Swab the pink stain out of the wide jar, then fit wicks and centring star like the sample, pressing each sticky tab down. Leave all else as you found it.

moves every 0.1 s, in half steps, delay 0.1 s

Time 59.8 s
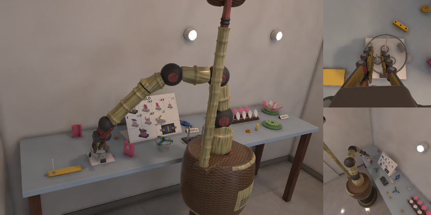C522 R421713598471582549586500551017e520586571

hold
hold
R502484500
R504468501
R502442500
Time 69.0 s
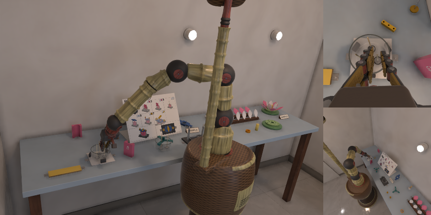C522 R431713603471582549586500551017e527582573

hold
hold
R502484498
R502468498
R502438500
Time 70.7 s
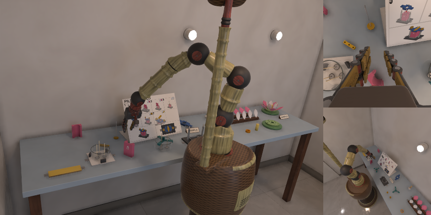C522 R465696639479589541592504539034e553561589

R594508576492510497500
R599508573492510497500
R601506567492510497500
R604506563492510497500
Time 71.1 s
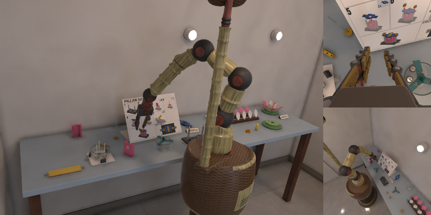C522 R484698654482591536594505533034e559557595

R607508558492512497500
R609508554490512497500
R610508552490510497500
R610508552492510497500
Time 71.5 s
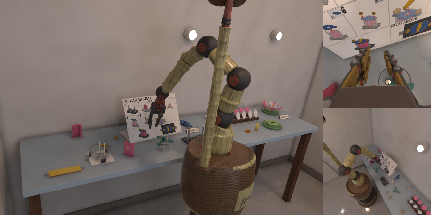C522 R505700666486594531597506525034e564552601

R610508552493510495500
R612508552491510495500
R612508552490510497500
R612508552490510497500
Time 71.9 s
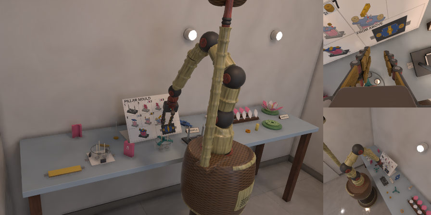C522 R527702676489596526598506519034e568549611

R610508550493510495500
R610508550493510495500
R610508550490510497500
R610506552490510497500
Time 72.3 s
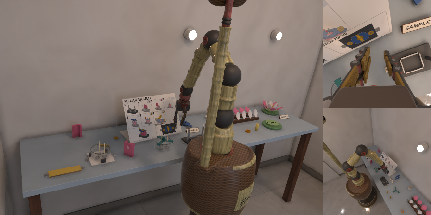C522 R549705687492598520599505512034e575549620

R610508552493510495500
R610508550493510495500
R610508550491510495500
R610508550490510497500
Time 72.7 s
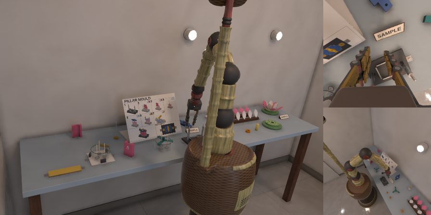C522 R571707697495599514600505505034e584553629

R608508550491508495500
R608506550493508495500
R608506548493510495500
R608506550493510495500
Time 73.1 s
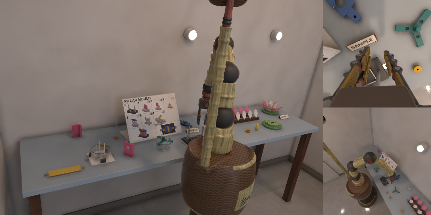C522 R593709708497600508600503499034e594558639

R606508550491510495500
R596512546490508497500
R583516538492508497500
R555518524
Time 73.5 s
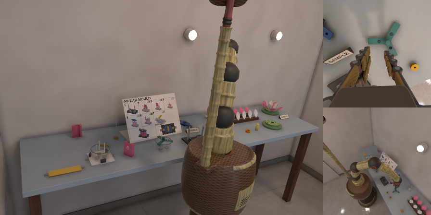C522 R614712718498600501600502492034e603565648

R529518512
R510510501
R500502498500500498500
hold
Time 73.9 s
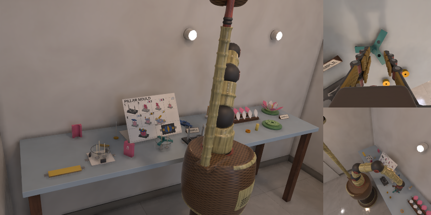C522 R620715720499600500600501490034e605568651

hold
hold
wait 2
R499496496
hold
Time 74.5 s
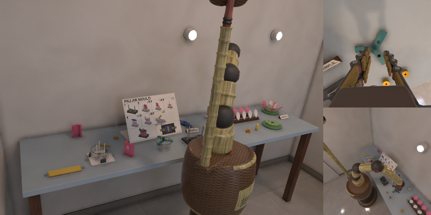C522 R620715720500600500600500490034e605568651

R499498496
hold
hold
hold
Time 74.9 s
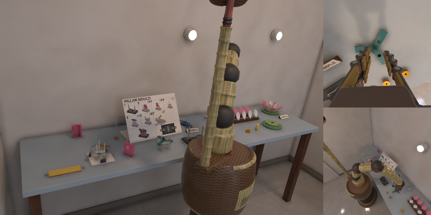C522 R620716720500600500600500490034e605568651

R496502497500500500494
R492510499
R490526499
R492538499
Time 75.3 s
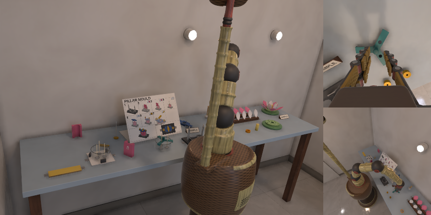C522 R618718720500600500600500490034e605570652

R496536497
R498522500
R500508498
hold
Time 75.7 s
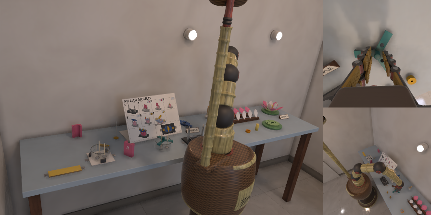C522 R618724720500600499600500490028e605573655

hold
R499496496500500500472
hold
hold
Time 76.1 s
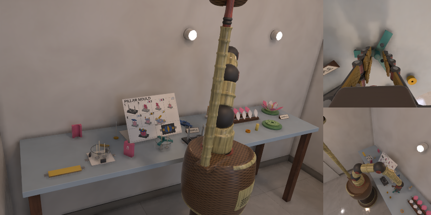C522 R618724720500600500600500490028e605573655

R500496498
hold
hold
hold
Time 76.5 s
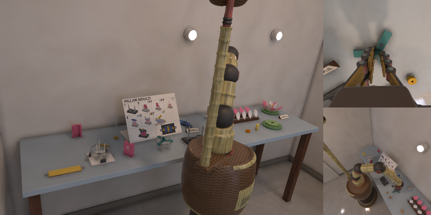C522 R618724720500600499600500490014e605573655

hold
hold
hold
R500484498
R500468498
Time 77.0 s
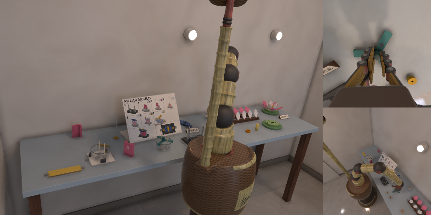C522 R618724720500600499600500490014e605573655

R497438495502502500500
R491414491
R480394487500504500500
R469390477498504500500
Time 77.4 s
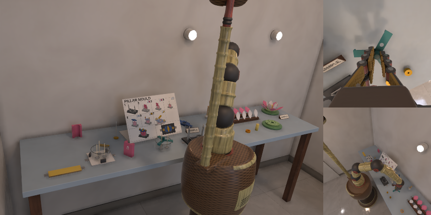C522 R616709719500600501599500489014e602563647

R452394469498506500500
R439402461498508500500
R424416453498512500500
R415432447500512502500
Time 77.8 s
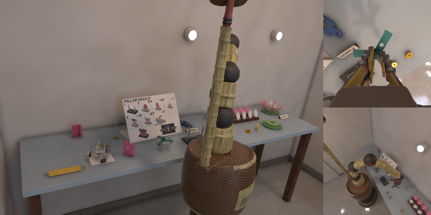C522 R604689712501600501599499483014e595551633

R407446442500514502500
R404458438498514502500
R400468435498516502500
R396478437498516502500
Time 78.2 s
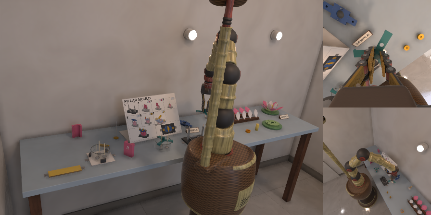C522 R585681701501600501596499473014e588544620

R396486437498514502500
R396492435498514502500
R396496435500516502500
R394500434500516502500
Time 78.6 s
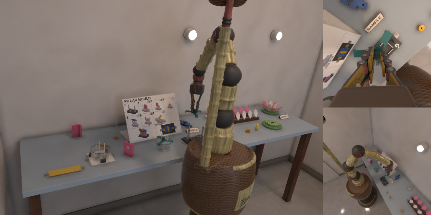C522 R565679688501600500593499463014e581541610

R394504434500516502500
R396506435499514504500
R396508435499514504500
R396508435497516504500
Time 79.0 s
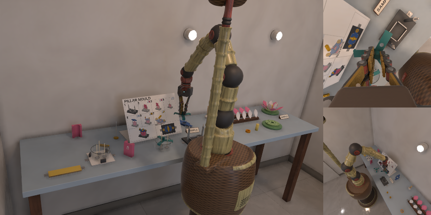C522 R544680676501600501589500454014e576540605

R396508435498516502500
R396508437498516502500
R396508437500514502500
R396508437499514504500
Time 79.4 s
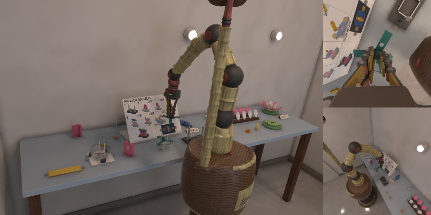C522 R523682663501600501583499444014e569541602

R398508435499516504500
R398510435497516504500
R398508437498516502500
R396508437498516502500
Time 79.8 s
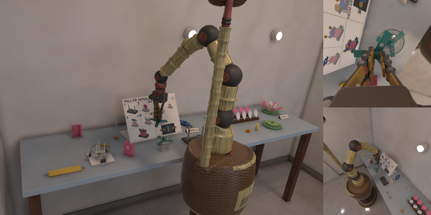C522 R502684650501600501577500436014e560542601

R398508437500516502500
R398510435500514502500
R398508437497514504500
R398508437497516504500
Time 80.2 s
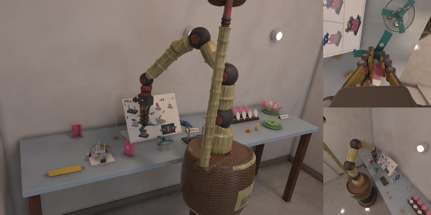C522 R481686638501600501570500428014e549546599

R398508439497516504500
R398508437500514502500
R398508437500514502500
R398508435500516502500
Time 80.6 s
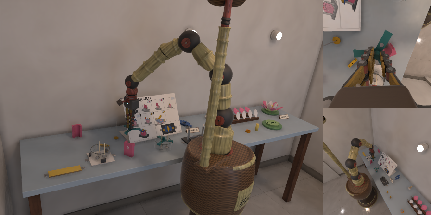C522 R460688625501600501562500421014e536551597

R398506437498516502500
R398506437500516502500
R400508439500516502500
R402512439499514504500
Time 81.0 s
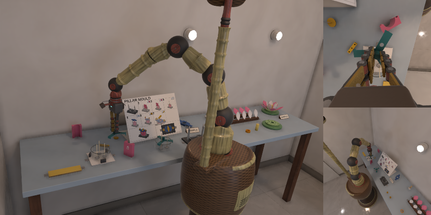C522 R439690613501600501552500415014e522558593

R415524445497512504500
R430536456500510502500
R459538474500508502500
R484530488
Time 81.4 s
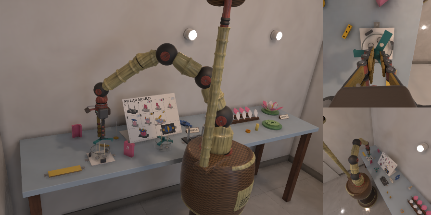C522 R425697604501600500546500411014e511568589

R500516498
hold
hold
hold
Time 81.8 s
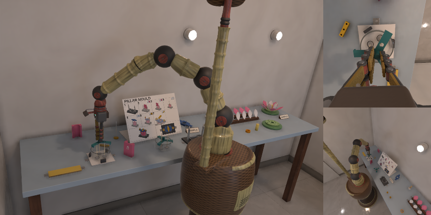C522 R424699604500600500545500411014e510569590

hold
hold
hold
R506496501
hold
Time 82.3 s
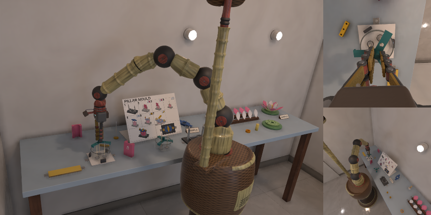C522 R424699603500600500545500411014e510569590

hold
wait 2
R502498500
R502502500500498500500
R502506498
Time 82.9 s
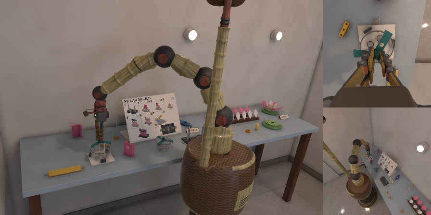C522 R424700604500600500545500411014e510569590

R502506498
R504506499
R504508501
R504508501
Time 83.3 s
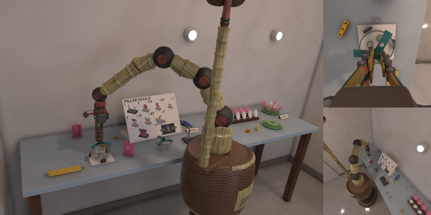C522 R424702603500600500546500411014e509570590

R502508500
R502506500
R502508500
R502506500
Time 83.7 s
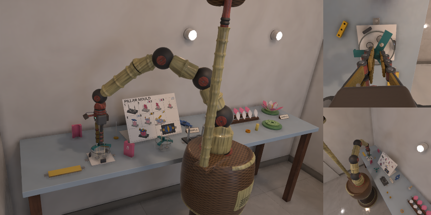C522 R424704604500600500546500411014e508571590

R504506501
R504506501
R504508501
R502508498
